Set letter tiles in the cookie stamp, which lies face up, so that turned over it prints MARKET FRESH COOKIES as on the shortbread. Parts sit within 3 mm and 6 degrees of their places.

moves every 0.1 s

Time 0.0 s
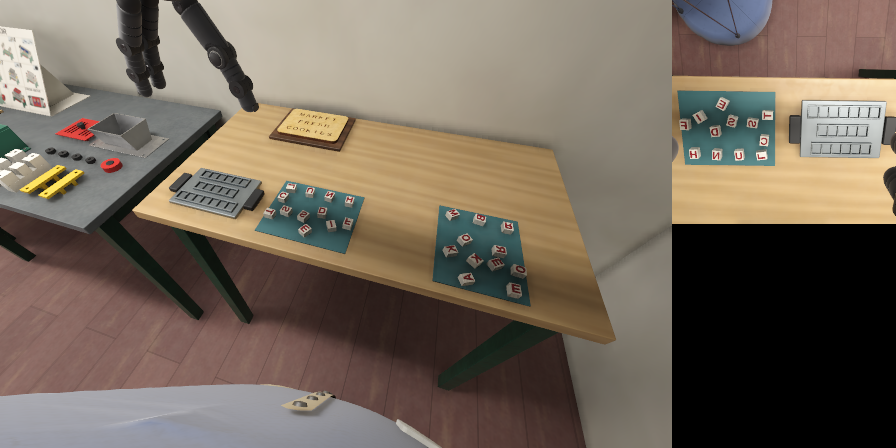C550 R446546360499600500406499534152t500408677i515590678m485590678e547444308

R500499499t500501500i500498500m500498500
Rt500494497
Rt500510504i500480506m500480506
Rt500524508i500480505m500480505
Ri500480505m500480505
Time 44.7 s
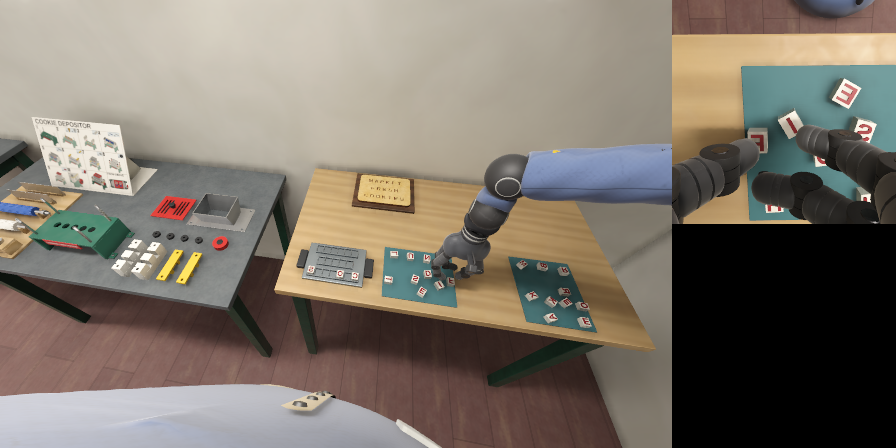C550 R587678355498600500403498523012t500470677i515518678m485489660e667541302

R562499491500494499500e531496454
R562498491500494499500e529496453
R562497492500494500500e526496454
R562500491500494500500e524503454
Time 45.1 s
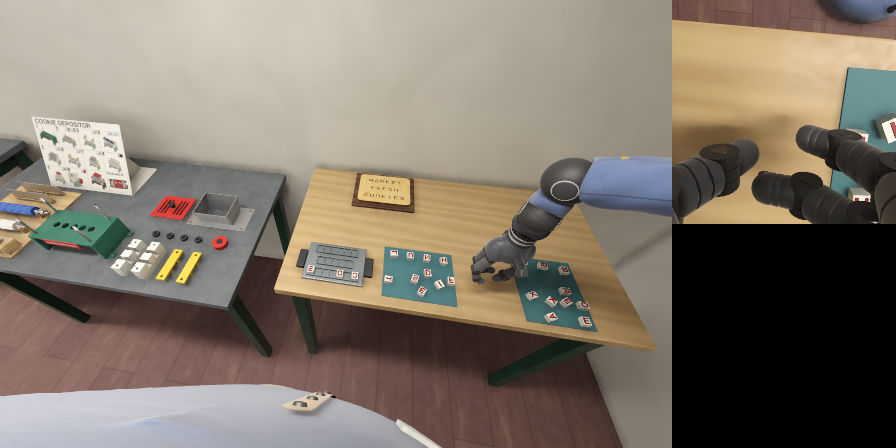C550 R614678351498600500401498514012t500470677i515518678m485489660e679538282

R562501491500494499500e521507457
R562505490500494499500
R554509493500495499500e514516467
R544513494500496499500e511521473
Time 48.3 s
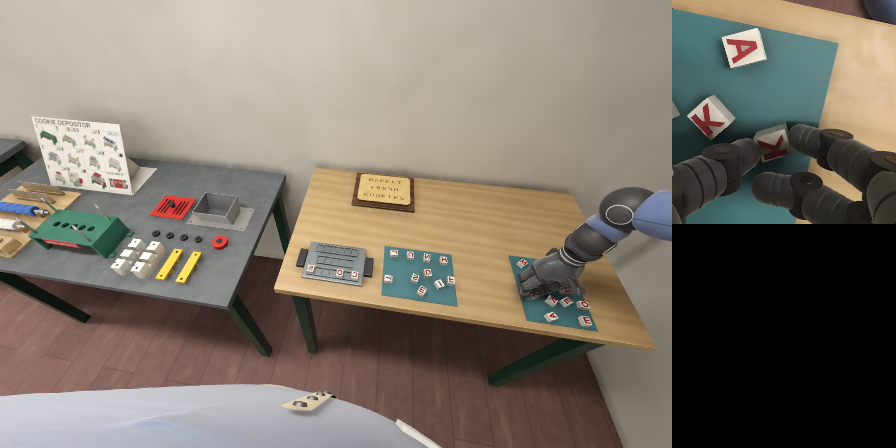C550 R649692347500600500400500504008t500470678i515512677m485489660e687550263

R498496499i500495498
R498489499
R496481500500498501500
R492474500500494500500i500495498e500486499
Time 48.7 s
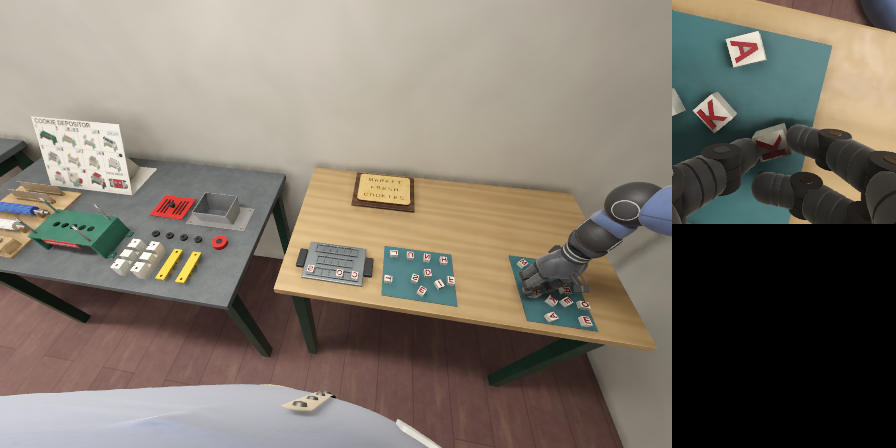C550 R648688347499600500400499502008t500470678i515511677m485489660e688548262

R484473501500488500500
R474475503500481500500
R464483504500473500500
R457490505500466500500e489491527
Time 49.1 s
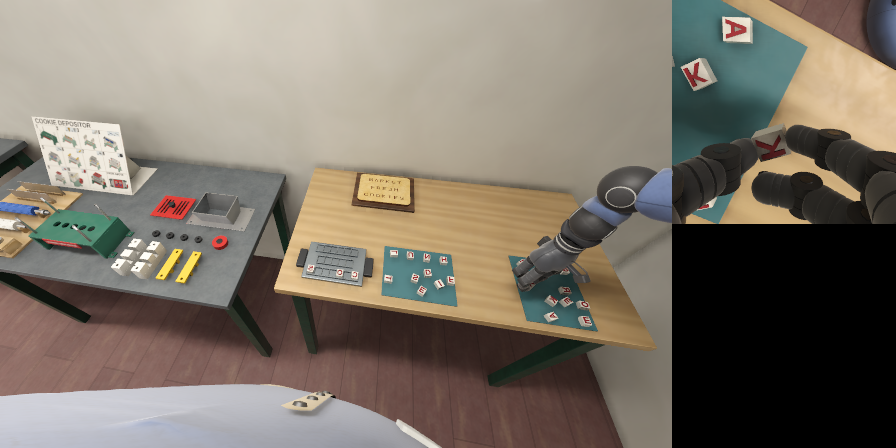C550 R637679349499600500404499471008t500469678i515510677m485489660e686543265

R452495505500462500500
R450497505500461500500
R450498505500461500500
R450499505500461500500e480495538
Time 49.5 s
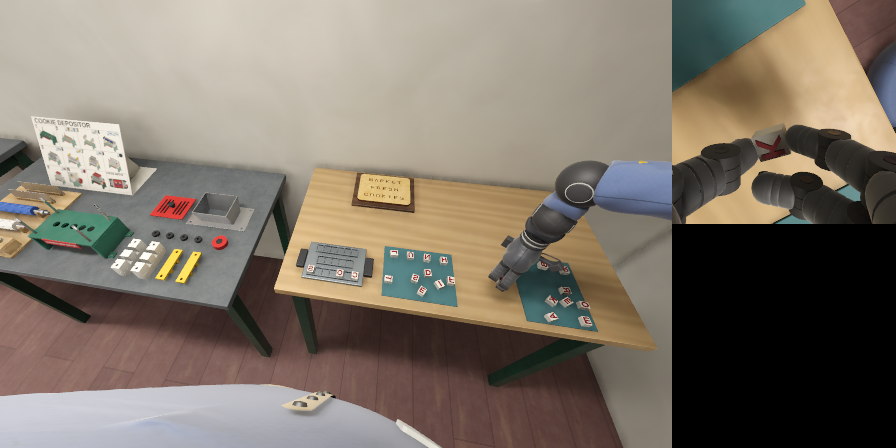C550 R617679351500600500435500424008t500469678i515510677m485489660e680540279

R450499504500461500500e480493536
R451498505500461500500e478496536
R451498505500461500500e477497536
R451498505500461501500e475495536
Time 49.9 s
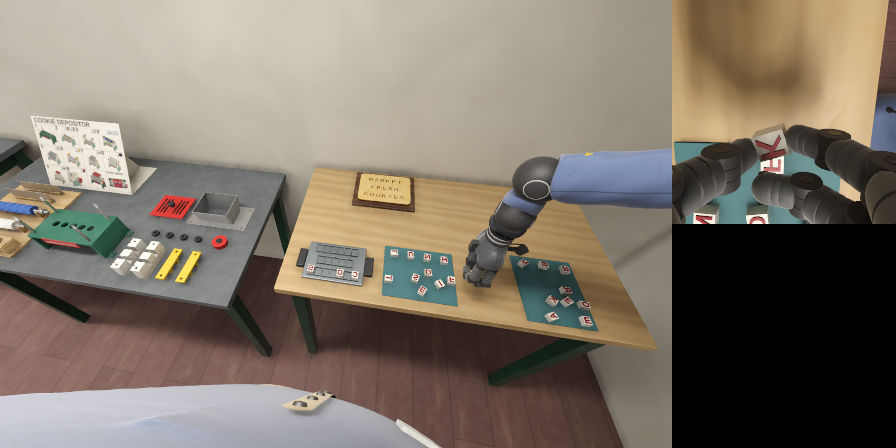C550 R599678353501600500479500402008t500469678i515510677m485489660e670536295

R450499505500461501500
R450499504500461501500
R450498505500461500500
R451498505500461500500e467495535
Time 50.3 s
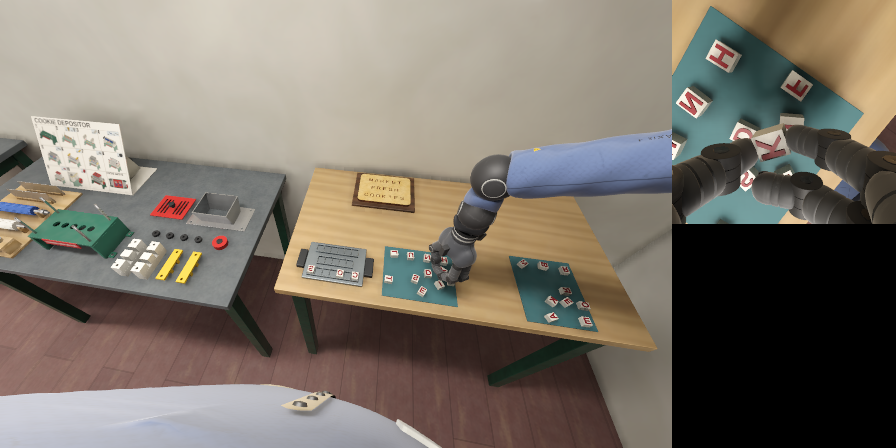C550 R577679355501600500542500409008t500469678i515510677m485489660e658535311

R451499505500461501500e466494533
R451499505500461501500e466495531
R451499505500461501500e463497531
R451498505500461501500e461496530
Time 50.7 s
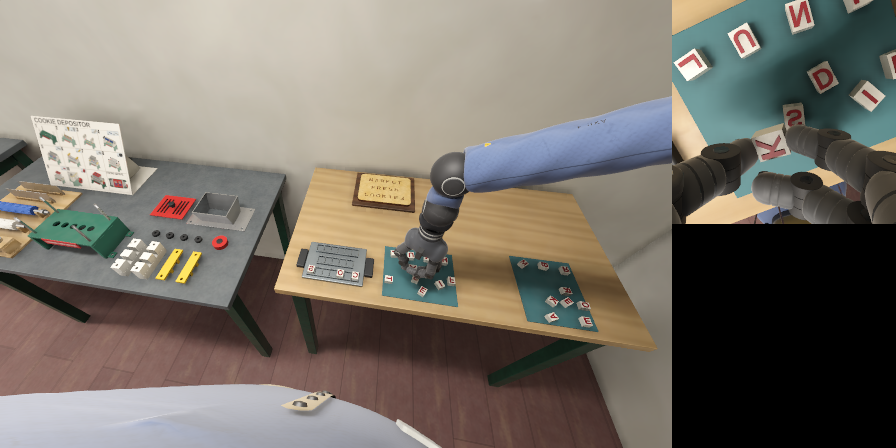C550 R557679358500600500584500446008t500469678i515510677m485489660e642532326

R451498505501461501500
R451499505501461501500
R450499505500461500500
R450499505500461500500e453494525
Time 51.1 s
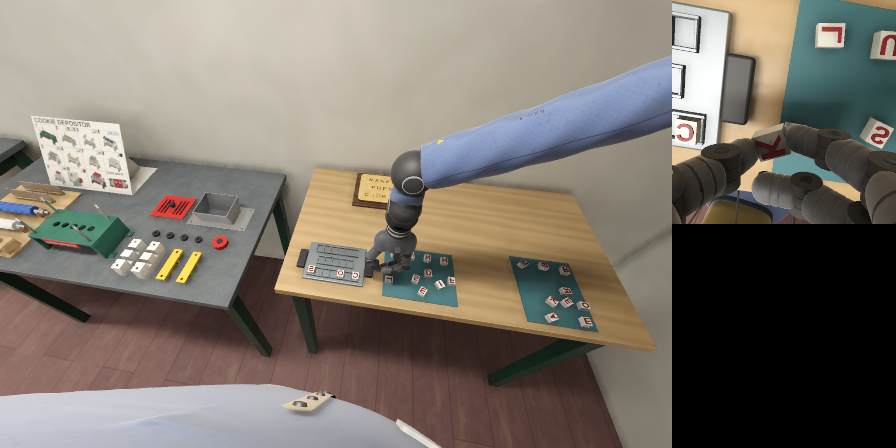C550 R536679360500600500600500500008t500469678i515510677m485489660e624530338

R450499505500461501500e453493522
R451499505500462501500
R451499505500462501500
R451502505500461501500
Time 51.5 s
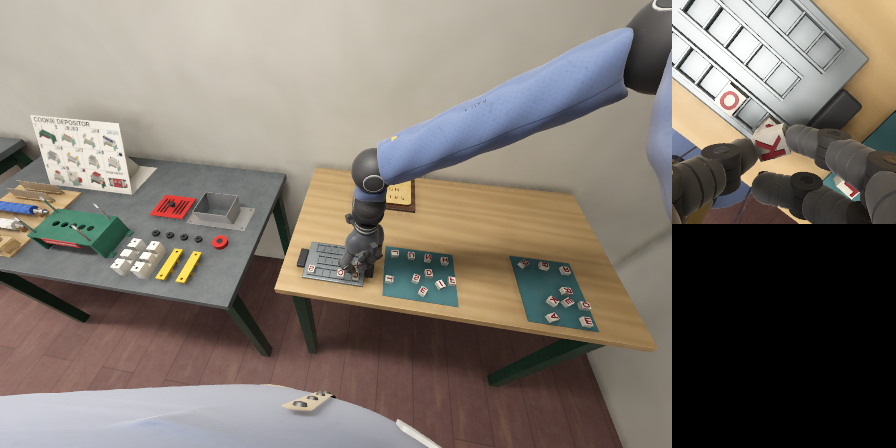C550 R516679362499600500585501553008t500469678i515510677m485489660e604527347

R455506505500464500500
R462510504500470500500
R471511502500477501500
R481511501500485501500
